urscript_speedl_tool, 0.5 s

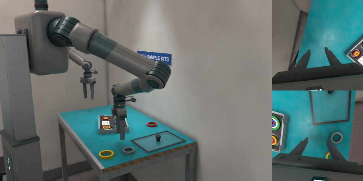R -94 548 1280, 0 100 0, 29 0 -96, 84. L -388 483 1890, 0 100 0, 84 0 -55, 64. Camera 612, 0 22 98, 100 1 0

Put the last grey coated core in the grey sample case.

speedl(in_tool([0.028, 0.147, 0.019, -0.01, 0.00, -0.13]), a=5) # right
rq_move(88) # right
speedl(in_tool([-0.001, 0.001, -0.001, 0.00, 0.00, 0.00]), a=5) # left
rq_move(127) # left
